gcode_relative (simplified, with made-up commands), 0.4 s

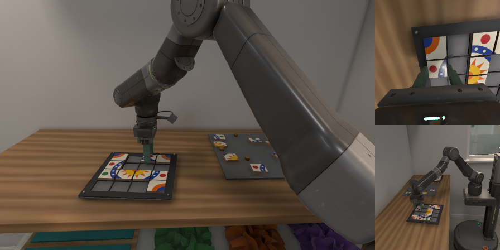R 585 362 31, 0 -1 -100, -100 8 0, 47. Base. Camera -71 276 387, 94 -7 -34, -6 -100 3

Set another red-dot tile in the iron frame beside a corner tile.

G91 G1 X0.0 Y0.1 Z-0.5 A0.0 B0.0 C0.0 S62.0
